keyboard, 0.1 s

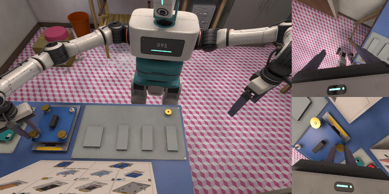R -481 671 290, 0 100 0, -79 0 -62, 32. L 416 527 357, 0 100 0, -87 0 -49, 128. Base. Camera 743, 2 80 60, 100 -3 0

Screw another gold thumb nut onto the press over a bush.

R> e12 x4
